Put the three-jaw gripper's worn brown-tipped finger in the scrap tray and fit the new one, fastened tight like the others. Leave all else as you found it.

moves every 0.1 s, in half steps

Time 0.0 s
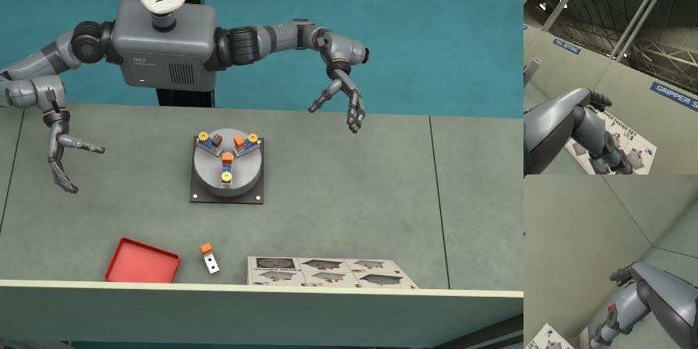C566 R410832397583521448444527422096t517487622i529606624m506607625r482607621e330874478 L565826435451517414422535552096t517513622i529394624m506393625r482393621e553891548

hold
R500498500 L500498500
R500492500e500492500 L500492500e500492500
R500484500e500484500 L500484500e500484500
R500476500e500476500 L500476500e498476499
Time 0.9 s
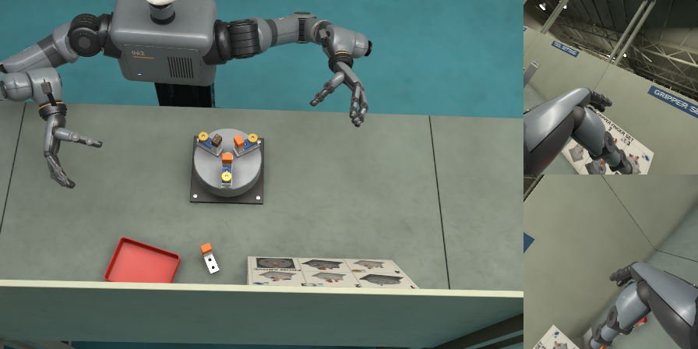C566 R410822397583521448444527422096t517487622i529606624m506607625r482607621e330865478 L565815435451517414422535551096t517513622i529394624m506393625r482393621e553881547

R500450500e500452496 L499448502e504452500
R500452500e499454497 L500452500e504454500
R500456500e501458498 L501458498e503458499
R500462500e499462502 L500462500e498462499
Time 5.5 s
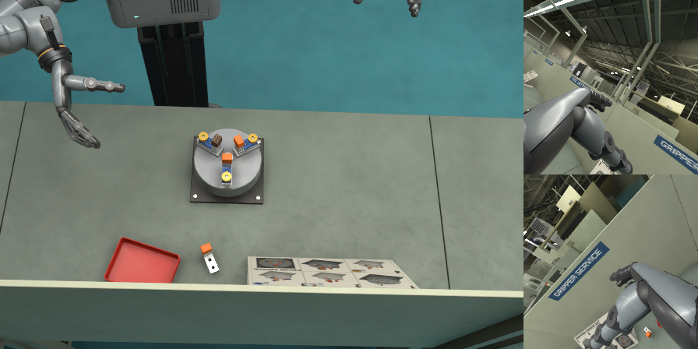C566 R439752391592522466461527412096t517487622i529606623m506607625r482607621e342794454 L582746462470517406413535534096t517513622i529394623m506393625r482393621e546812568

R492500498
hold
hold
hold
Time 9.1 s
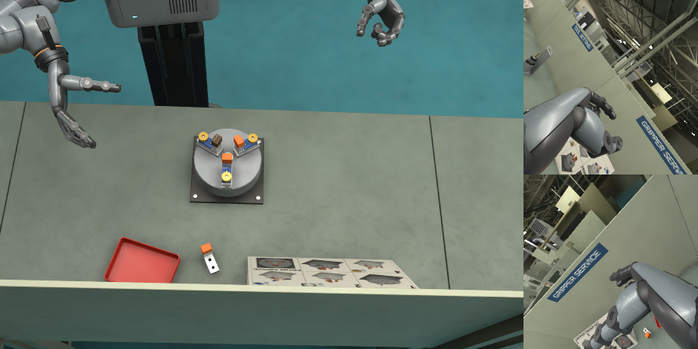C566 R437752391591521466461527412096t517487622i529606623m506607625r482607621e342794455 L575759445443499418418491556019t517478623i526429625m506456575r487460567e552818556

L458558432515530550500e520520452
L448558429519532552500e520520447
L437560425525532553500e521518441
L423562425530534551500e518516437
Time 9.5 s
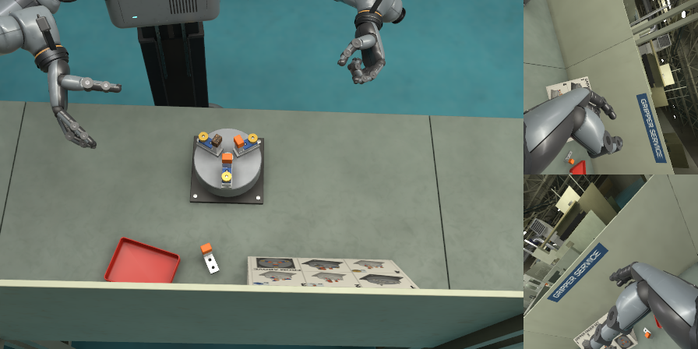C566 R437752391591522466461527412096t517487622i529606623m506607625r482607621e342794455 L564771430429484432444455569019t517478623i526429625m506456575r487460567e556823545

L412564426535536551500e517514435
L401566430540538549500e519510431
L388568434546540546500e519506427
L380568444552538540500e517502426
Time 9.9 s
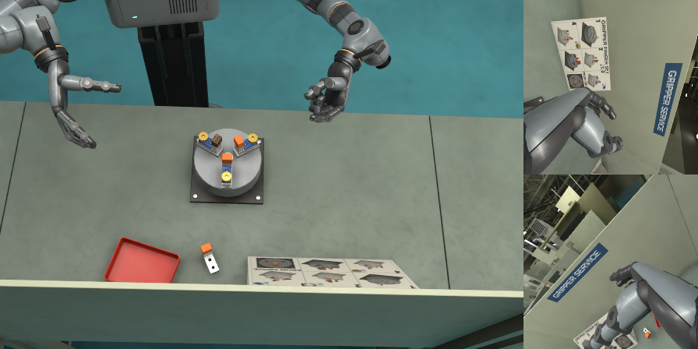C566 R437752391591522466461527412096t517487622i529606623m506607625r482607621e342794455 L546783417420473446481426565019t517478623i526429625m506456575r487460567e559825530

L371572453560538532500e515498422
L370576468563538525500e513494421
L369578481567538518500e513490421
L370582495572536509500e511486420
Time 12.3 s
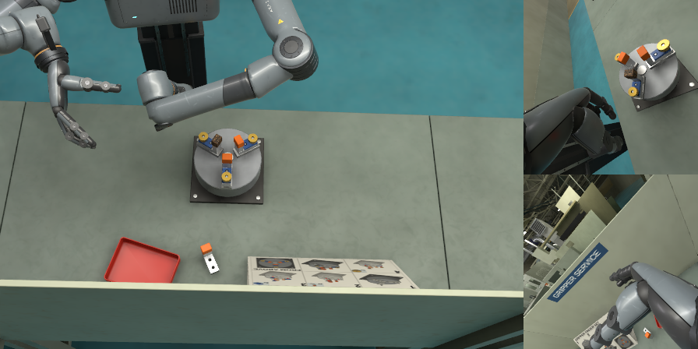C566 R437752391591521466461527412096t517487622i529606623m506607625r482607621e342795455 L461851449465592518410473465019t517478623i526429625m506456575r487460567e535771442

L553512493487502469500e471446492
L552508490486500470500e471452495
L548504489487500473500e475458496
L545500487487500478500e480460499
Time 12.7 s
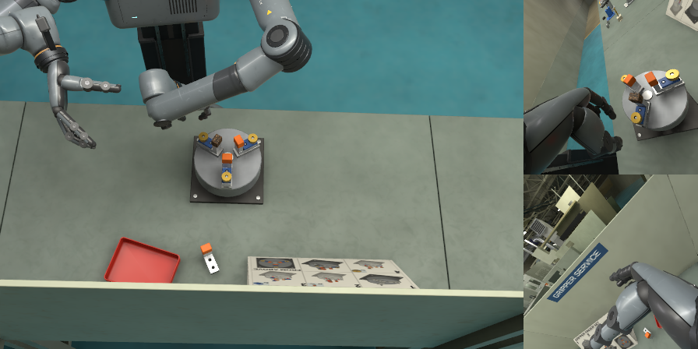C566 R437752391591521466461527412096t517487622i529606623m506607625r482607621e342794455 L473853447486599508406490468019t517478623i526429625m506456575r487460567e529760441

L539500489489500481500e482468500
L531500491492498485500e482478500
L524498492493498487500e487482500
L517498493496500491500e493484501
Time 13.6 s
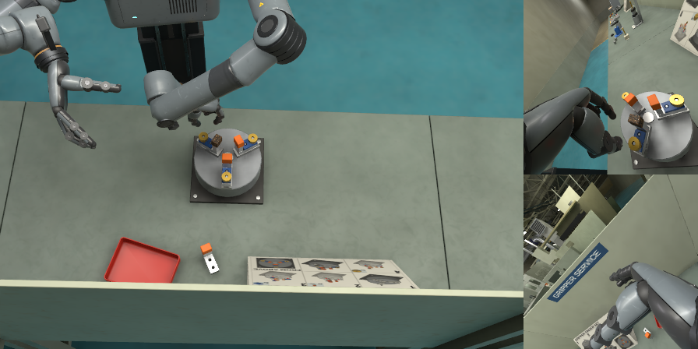C566 R437752391591521466461527412096t517487622i529606623m506607625r482607621e342794455 L482853444500600501405500468019t517478623i526429625m506456575r487460567e525754441

L492522498
L484546496
L484558496
L488558496
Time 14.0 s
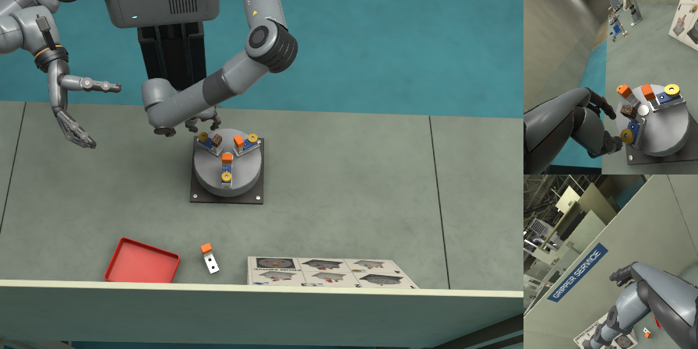C566 R437752391591521466461527412096t517487622i529606623m506607625r482607621e342794455 L479862443500600501405500468019t517478623i526429625m506456575r487460567e521760439

L494554499
L498550499
L502540501
L501528503
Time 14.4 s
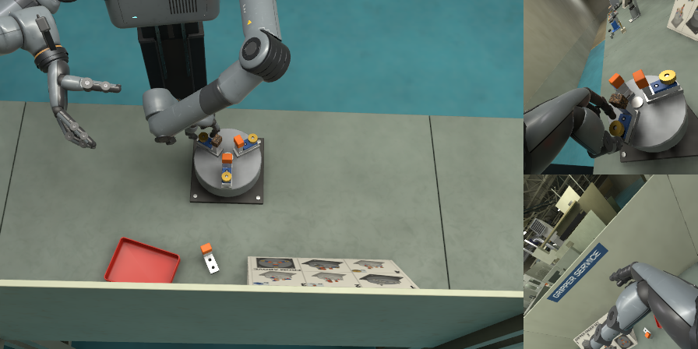C566 R437752391591522466461527412096t517487622i529606623m506607625r482607621e342794455 L479872443500600501405500467019t517478623i526429625m506456575r487460567e518768438

L500514500
hold
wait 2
Lt500498500i500502500
Lt500496500i499505500
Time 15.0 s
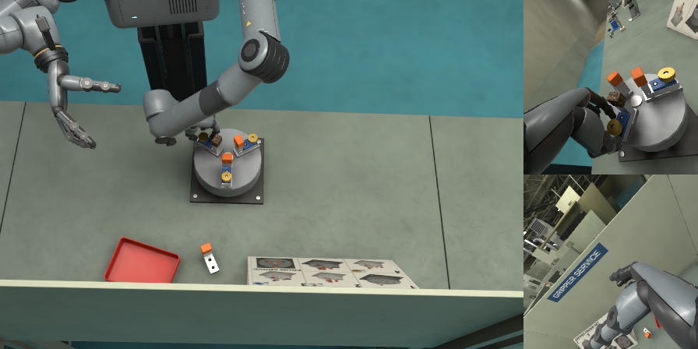C566 R437752391591521466461527412096t517487622i529606623m506607625r482607621e342794455 L478873443500600500405500468018t517478623i526429625m506456575r487460567e517769438

Lt500496500
Lt500496500i500505500
Lt500496500i499505500
Li500505499
Lt501487497i499513496m500500497r500500497
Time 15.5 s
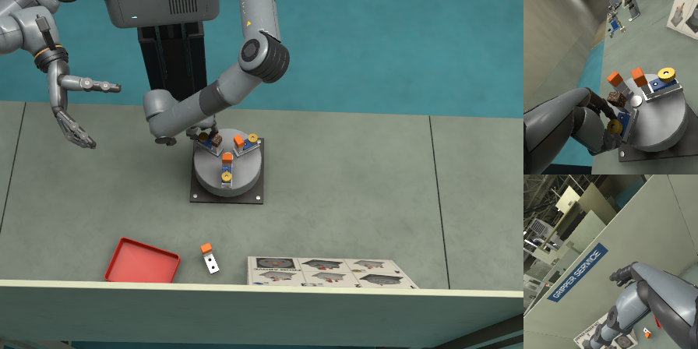C566 R437752391591521466461527412096t517487622i529606623m506607625r482607621e342794455 L479873443500600500405500468012t517474624i525434625m506456575r487460567e517769438

Lt502478493i498521491
L500500500498494499500t503477492i498523491m500500497r500500497
L497500501498458499500t504475492i498524491m500500497r500500497
L496498500500418500500m500500497r500500497
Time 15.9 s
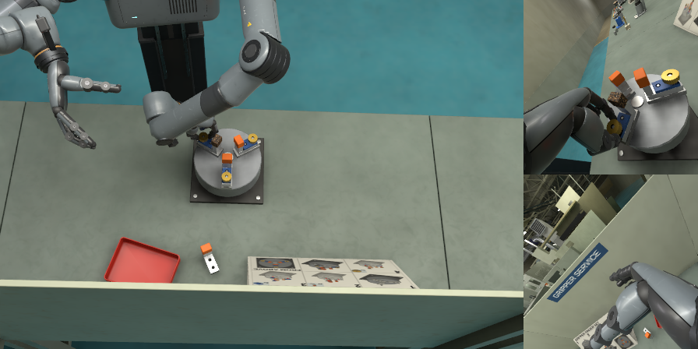C566 R437752391591521466461527412096t517487622i529606623m506607625r482607621e342794455 L478874443500600500410500456009t514472623i525436625m506456571r487460563e519770438

L496498500502398501500t506477492i498524490m500500497r500500497
L497500501499394502500m500500497r500500497
L497500501499396502500
L496498500500396500500m500500497r500499497e571514527
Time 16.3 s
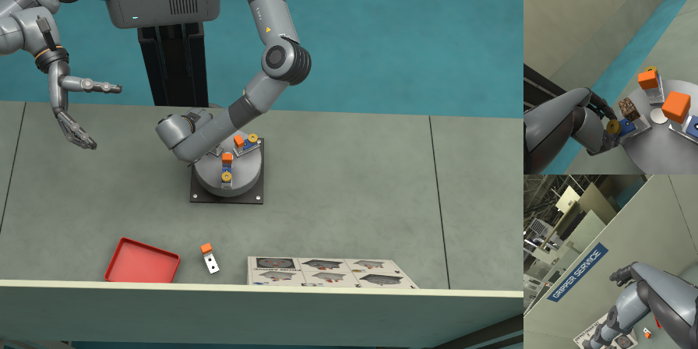C566 R437752391591522466461527412096t517487622i529606623m506607625r482607621e342794455 L478873442500600500467500406009t514472623i525436625m506456567r487460559e532776442

L496498498500396500500
L498500499499404502500
L498498499499440502500t507476492m500499498r500499499
L497498501
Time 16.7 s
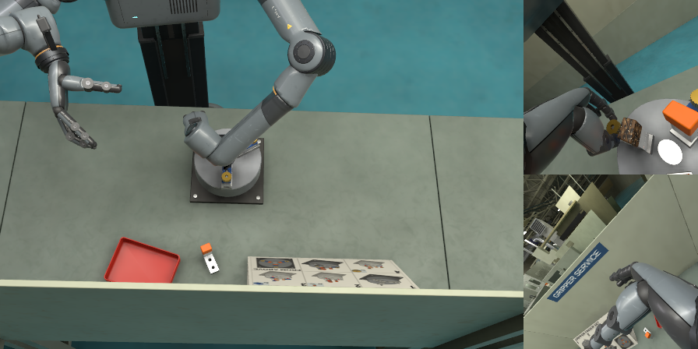C566 R437752391591522466461527412096t517487622i529606623m506607625r482607621e342794455 L478873442500600500531500405010t514472623i525436625m506456565r487458557e546778448

L497500501500496500500
L497500501500500500500
Lt505481495i498518494r500499500
R499500502 L499498502500506500500t501493498i499506498r500499500
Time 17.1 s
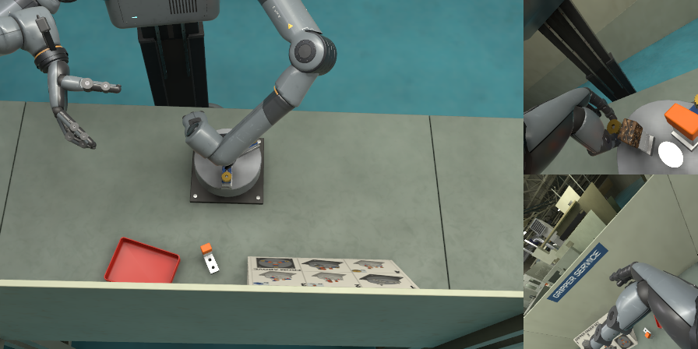C566 R437752391591521466461527412096t517487622i529606623m506607625r482607621e342794455 L478873441500600500533500405011t515473623i525436625m506455564r486458556e546778449

L499500502500516500500t499500500i500499500r500501500
L498500504500550500500t499501500i500499500r500501500
L498500504500584500500t500501500i500498500
L501500503500602500500t500501500i500498500e424484464
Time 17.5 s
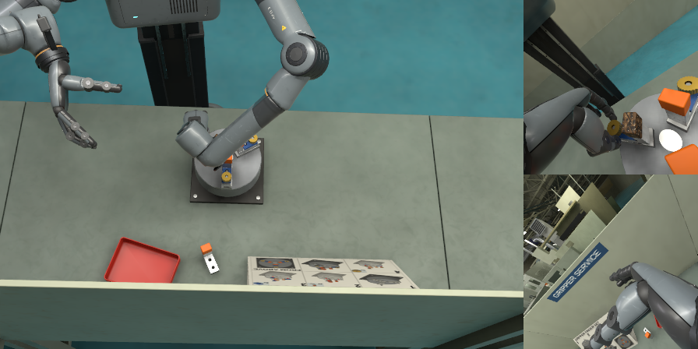C566 R437752391591522466461527412096t517487622i529606623m506607625r482607621e342795455 L478873442500600500509500400014t515475624i525434625m506455564r487458557e539778445

L501500503500606500500t500504500i500495500m500501502r500500502
L504498502498606499500t501503500m500501505r500501505
L505498503499606497500m500500506r500502506
L506498501499604497500t502500500m500500506r500501506
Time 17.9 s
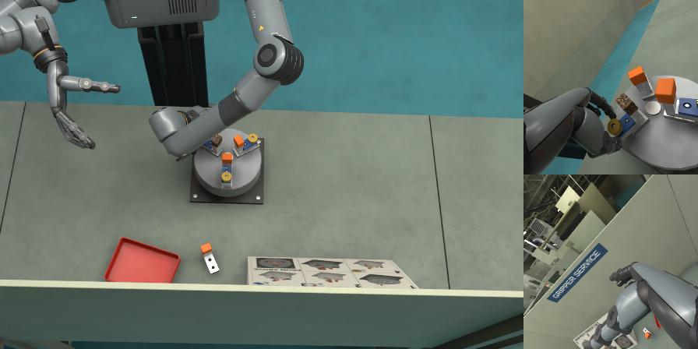C566 R436752391591521466461527412096t517487622i529606623m506607625r482607621e342795455 L478873443499600500430499429019t515478624i526429625m506456568r487459561e525773439

L504500500499598497500m500500506r500500505
L503500499501562498500
Lm500500503r500500502
L501500498500504500500
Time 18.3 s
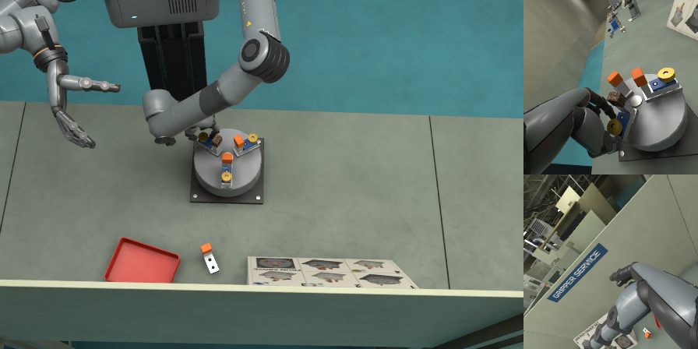C566 R436752391591521466461527412096t517487622i529606623m506607625r482607621e342795455 L478873443500600500405500468019t517478624i526429625m506456574r487459566e518769438

hold
Lt500497500i500503500
L499498502498498499500t500495500i499505500
L499498502t500495500i499505500
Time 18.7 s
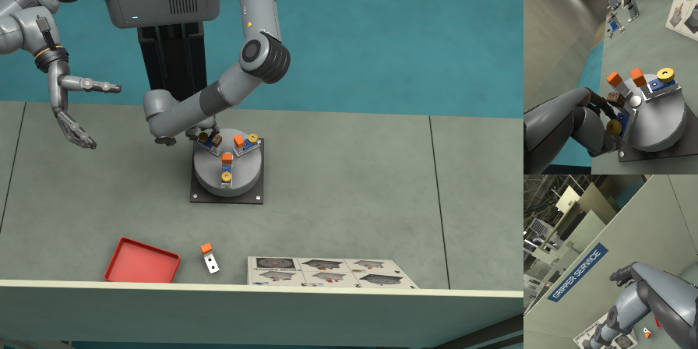C566 R437752391591522466461527412096t517487622i529606623m506607625r482607621e342795455 L478873443500600500405500468015t517475624i525432625m506456575r487460566e518769438

L500500500500496500500t500496500i499505500
Lt500496500i500501500
Lt501496499i500506498m500500499
L500500500500490500500t501490497i499512496m500500497r500500497
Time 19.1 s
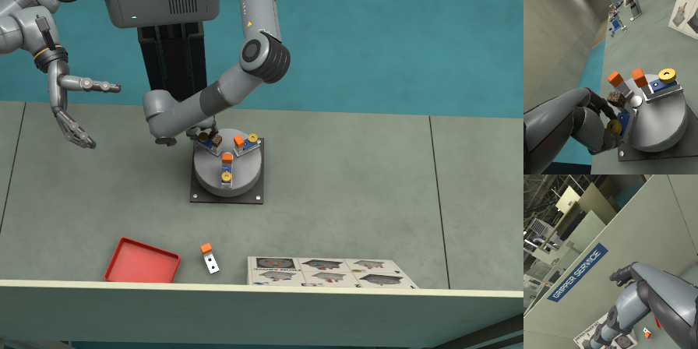C566 R437752391591521466461527412096t517487622i529606623m506607625r482607621e342795455 L478873443500600500406500466012t516473624i525434625m506456575r487460566e518769438

L499500502500458500500t502485496i499516495
L497500501500422500500m500500497r500500497
L497500501500402500500m500500497r500500497e548526511
L497500501500398500500i499515495m500500497r500500497
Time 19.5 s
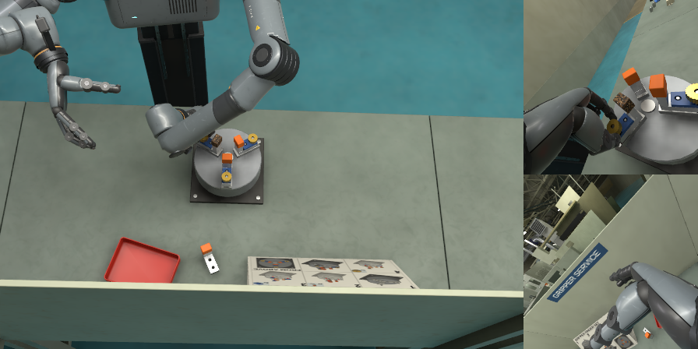C566 R437752391591522466461527412096t517487622i529606623m506607625r482607621e342794455 L478873442501600500433500425010t516472623i525435625m506456571r487460563e525774439

L497500501499396502500m500500497r500500497
L497500501499394502500
L498500499499394502500t503485496m500500497r500499497
L498500499502402501500
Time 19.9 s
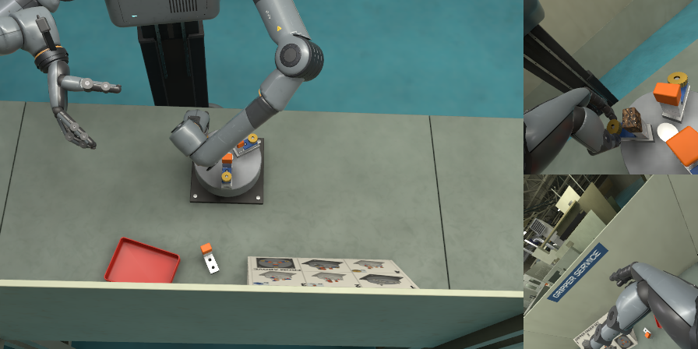C566 R437752391591521466461527412096t517487622i529606623m506607625r482607621e342794456 L478873442501600500505499400010t516472623i525436625m506456567r487459559e540778445

L497500501502438501500m500500497r500499498
hold
hold
Lm500499499r500499499
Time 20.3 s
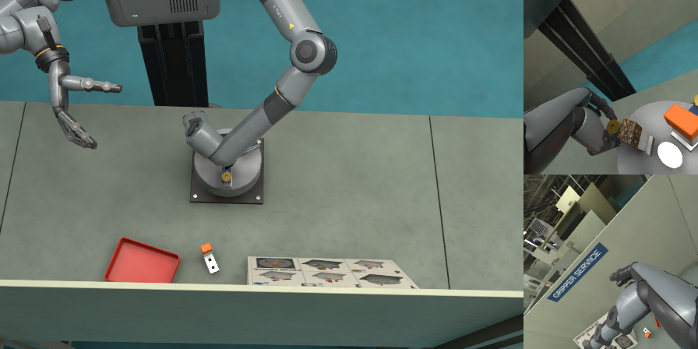C566 R437752391591522466461527412096t517487622i529606623m506607625r482607621e342794456 L478873441500600500533500406010t515473623i525436624m506456564r487458557e546779449

Lt503489497i499511497
L499500502499506502500t501496499i500504499m500501500
L499500502499516502500t499500500i500499500m500501501r500501501
L499500502500550500500t499501500i500499500
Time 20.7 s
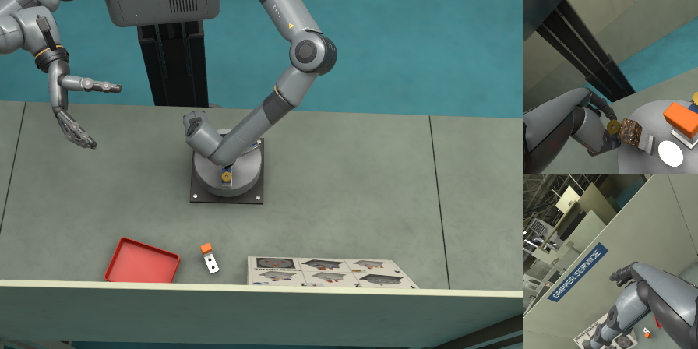C566 R437752391591522466461527412096t517487622i529606623m506607625r482607621e342794456 L478873442500600500531500405012t516474623i525435625m506456564r486457556e546779449

L498500504498584499500t499501500i500498500
L499500502498602499500t500502500i500498500
L501500503501606498500t500503500i500496500
L503498504501606498500i500497500
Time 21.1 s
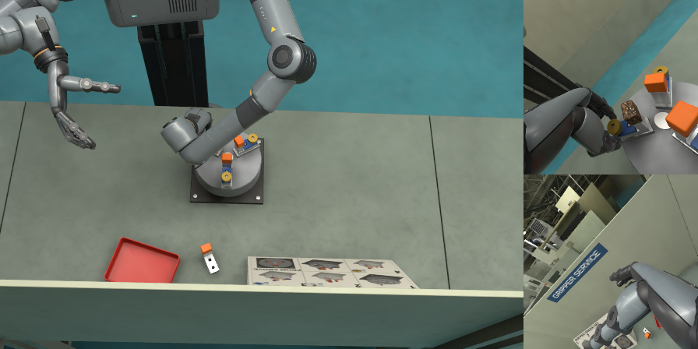C566 R436752391591521466461527412096t517487622i529606623m506607625r482607621e342794456 L477873442499600500462500407016t515477624i525432625m506456565r487458557e532777442

L504498502498606499500m500500502r500500502
L504498500498606499500t501501500m500500506r500501505e435466483
L504500500499598497500t501500500i500499500m500501507r500501505
L503498499499562497500t501500500m500500506r500501506
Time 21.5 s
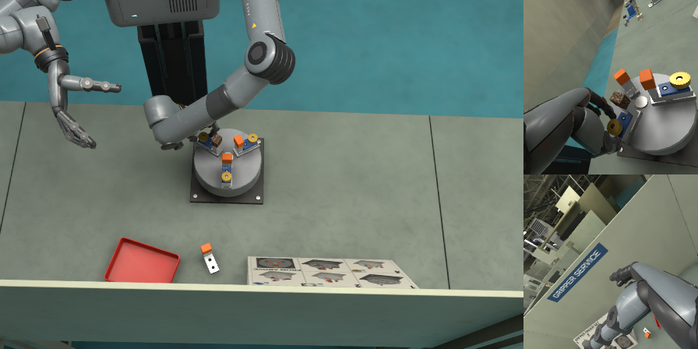C566 R437752391591522466461527412096t517487622i529606623m506607625r482607621e342794456 L478873443499600500409499459019t516478624i526430625m506457570r487459562e520770438

R500500500 L500498500501524498500t501500500m500500504
L501500498r500500503
Lm500500502
Lt500497500i500502500r500500501
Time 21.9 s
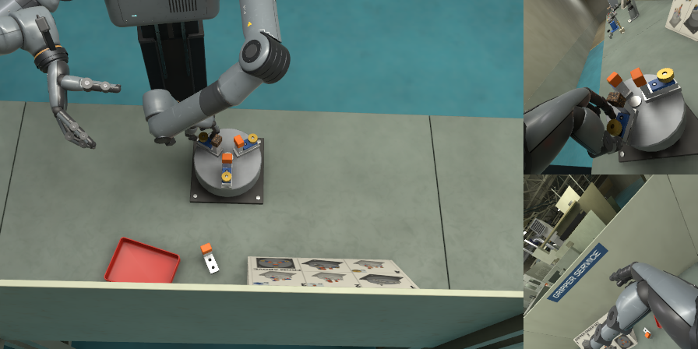C566 R437752391591521466461527412096t517487622i529606623m506607625r482607621e342794456 L478873443500600500405500468019t517478624i526429625m506457574r487460566e518770438

L499500502500498500500t500495500i499504500
L499500502500496500500t500495500i499504500
Lt500495500i499505500
L500500500500498500500t500501500i499505500
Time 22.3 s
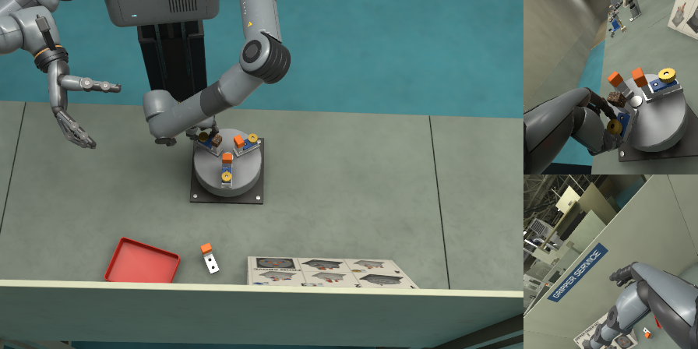C566 R437752391591521466461527412096t517487622i529606623m506607625r482607621e342794456 L478873443500600500406500467013t517474624i525433625m506457575r487460567e518770438

L500500500500498500500t501497499i500503499
L500500500500490500500t501491497i499509497m500500497r500500498
L498500499500458500500t501488497i499510497r500500497
L497500501498422499500m500500497r500500497
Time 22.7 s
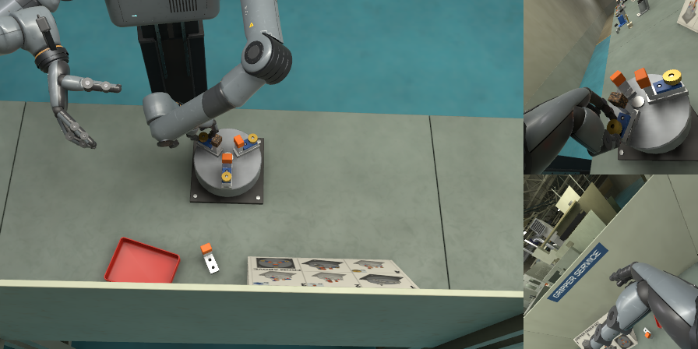C566 R437752391591521466461527412096t517487622i529606623m506607625r482607621e342794456 L478873443500600500411500454011t516473623i525435625m506456573r487460565e520771438

L498500499500402500500i499510497m500500497r500500497
L498500499499398502500t502488497i499512496m500500497r500500497
L498498499499396502500t503487497i499513496m500500497r500500497
L498498499500394500500t503486496i499514495m500500497r500500497
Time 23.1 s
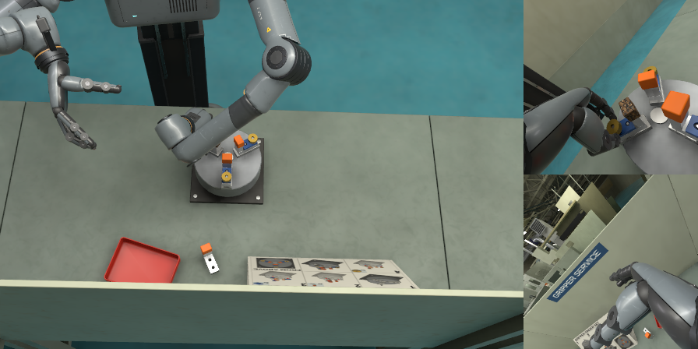C566 R437752391591522466461527412096t517487622i529606623m506607625r482607621e342794456 L478873442500600500467500406010t516472623i525435625m506456569r487460561e533777442

L498500499500396500500t503485496m500500497e573510533
L498500499499402502500m500500497r500499497
L500498500499438502500m500500497
hold
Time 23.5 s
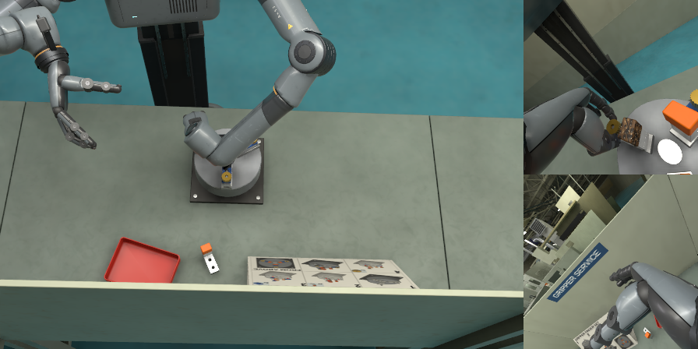C566 R437752391591522466461527412096t517487622i529606623m506607625r482607621e342794455 L478873441500600500531500405010t515473623i525435624m506456565r487459558e546779449

Lt504485496m500499498r500499499
hold
Lt503488497i499510497
L499498502500504500500t501496499i500504499m500500501
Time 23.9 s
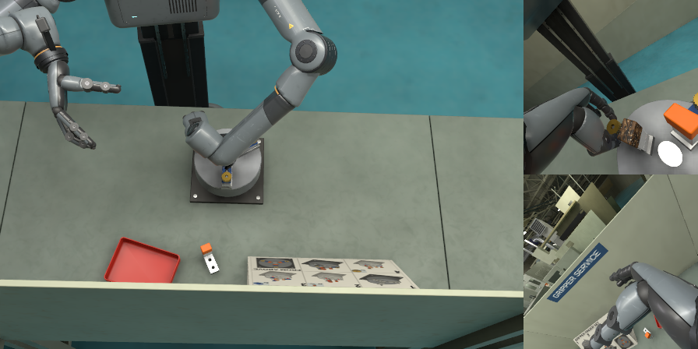C566 R437752391591521466461527412096t517487622i529606623m506607625r482607621e342794455 L478873441500600500532500405011t516473623i525435624m506455563r487458557e547779449

L499500502500514500500t499500500i500499500m500501501r500501501
L499500502500548500500t499501500
L501500503500584500500t499501500i500498500
L498498504500600500500t500502500i500498500
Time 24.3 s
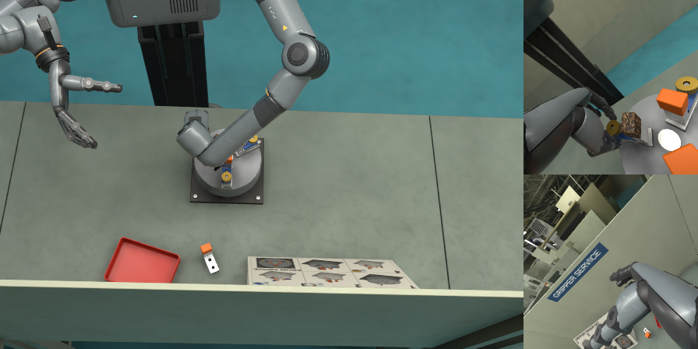C566 R437752391591522466461527412096t517487622i529606623m506607625r482607621e342794455 L478873442499600500499500400014t515475623i525434624m506456564r487459557e540778445

L498498504501602498500i500498500
L501500503501604498500t500502500m500500501r500500501
L504500502498606499500t501502500i500498500m500500505r500501504e430472478
L504498502498606499500m500500506r500501506
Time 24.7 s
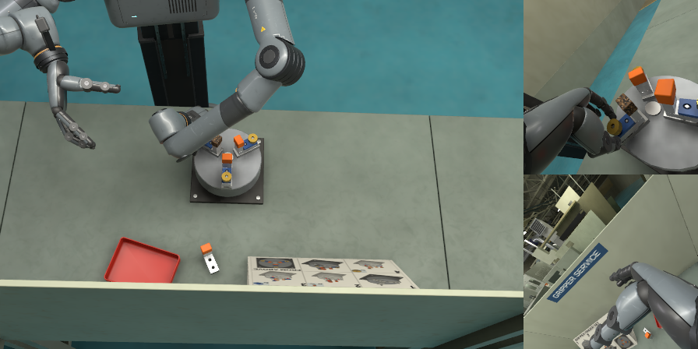C566 R437752391591521466461527412096t517487622i529606623m506607625r482607621e342794455 L478873442499600500430500428017t515477623i525431624m506456566r487459559e526774440

L504500502498598499500t501501500m500500506r500500505
L502500501501562498500i500499500m500500505r500500504
L500500500501524498500t501500500m500500504r500500503
L501500498
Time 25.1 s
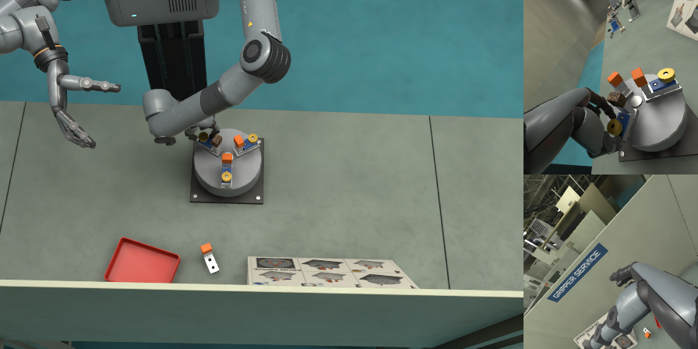C566 R436752391591521466461527412096t517487622i529606623m506607625r482607621e342794456 L478873443500600500405500468018t516478623i526430624m506457573r487460565e518770438

hold
Lr500500501
Lm500500501
Lt500496500i500503500
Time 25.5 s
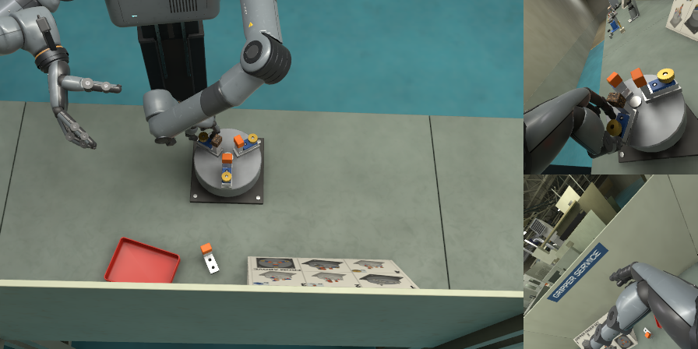C566 R437752391591522466461527412096t517487622i529606623m506607625r482607621e342794456 L479873443500600500405500468018t517478623i526430624m506457574r487460567e518770438

L499500502500498500500
L500500500t500496500i500503500
L500500500500496500500t500496500i500503500
Lt500501500i500503500
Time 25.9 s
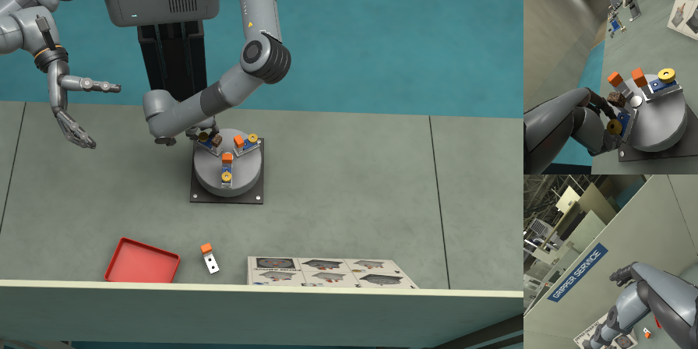C566 R437752391591521466461527412096t517487622i529606623m506607625r482607621e342794456 L478873443500600500406500466013t516474623i525433625m506457575r487460567e518770438

L500500500500498500500t501498500i500502500
L500500500500476500500t501492498i499507498m500500497r500500498
L498500499500438500500t501489497i499509497r500500497
L498500499500412500500t501494499i500505499m500500497r500500497
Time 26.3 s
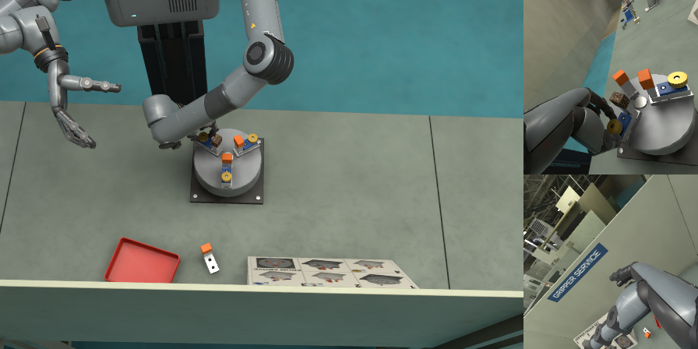C566 R437752391591521466461527412096t517487622i529606623m506607625r482607621e342794456 L478873443500600500411500454011t516473623i525434625m506456573r487460566e521772439

L498500499499400502500t502496499m500500497r500500497
L500500500499396502500t502494499i499506498m500500497r500500497e564518519
L500500500500394500500t502492498i499508497m500500497r500500497
L498500499500394500500t502490498i499509498m500500497r500500497
